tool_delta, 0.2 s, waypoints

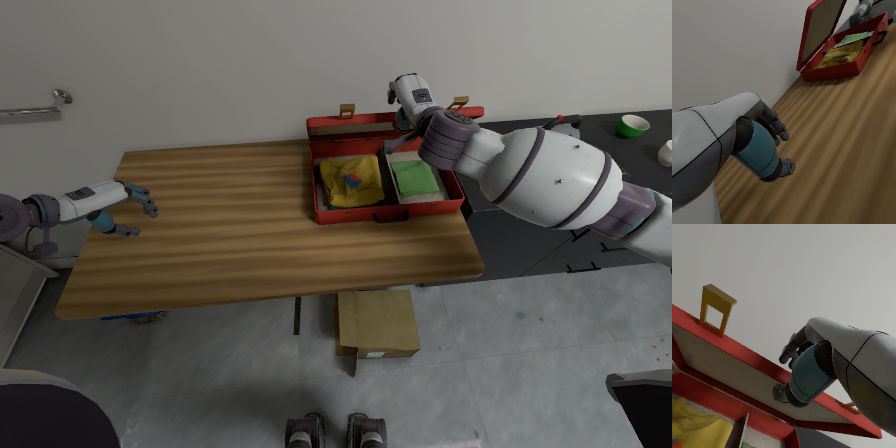R 152 435 633, -7 77 63, -9 -64 77, 40, tips 21 28 153, 30 88 155, 6 88 155. L -479 575 396, 10 98 17, -47 20 -86, 35, tips 21 -30 153, 30 -85 155, 6 -86 154. Base. Head 0 56. Camera 728, 0 83 56, 100 0 0

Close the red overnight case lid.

R500476502496500500499t500501501i500500500m500500500 L500500500500500500501t500500500i501500500m500500500 B500500500
